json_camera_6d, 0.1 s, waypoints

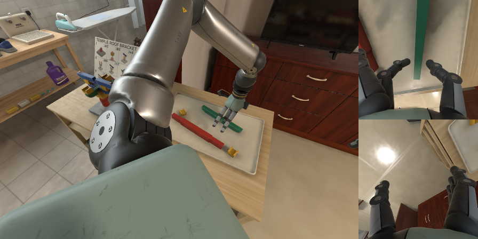R 491 102 318, 0 67 74, -42 -67 61, 126, tips 0 -75 145, 23 74 147, 0 74 147, -23 74 147. L 256 -7 725, 0 66 75, 72 -52 46, 33, tips 0 26 145, 23 -102 129, 0 -25 146, -23 -102 129. Base. Head 65 48. Camera 600, 0 -67 -75
{"right": {"position": [0.491, 0.102, 0.318], "rotation": [-0.905, 0.317, -0.283, -0.425, -0.672, 0.606], "gripper": 0.126, "thumb": [0.000, -0.075, 0.145], "index": [0.023, 0.074, 0.147], "middle": [0.000, 0.074, 0.147], "ring": [-0.023, 0.074, 0.147]}, "left": {"position": [0.256, -0.007, 0.725], "rotation": [-0.695, -0.538, 0.477, 0.719, -0.521, 0.461], "gripper": 0.033, "thumb": [0.000, 0.026, 0.145], "index": [0.023, -0.102, 0.129], "middle": [0.000, -0.025, 0.146], "ring": [-0.023, -0.102, 0.129]}, "base": [0.000, 0.000, 0.000], "head": [1.132, 0.838]}

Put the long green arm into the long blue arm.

{"right": {"position": [0.492, 0.102, 0.318], "rotation": [-0.905, 0.318, -0.282, -0.425, -0.673, 0.605], "gripper": 0.126, "thumb": [0.000, -0.075, 0.145], "index": [0.023, 0.074, 0.147], "middle": [0.000, 0.074, 0.147], "ring": [-0.023, 0.074, 0.147]}, "left": {"position": [0.255, 0.001, 0.737], "rotation": [-0.695, -0.538, 0.477, 0.719, -0.525, 0.456], "gripper": 0.033, "thumb": [0.000, 0.026, 0.145], "index": [0.023, -0.102, 0.130], "middle": [0.000, -0.025, 0.146], "ring": [-0.023, -0.103, 0.129]}, "base": [0.000, 0.000, -0.001], "head": [1.132, 0.838]}
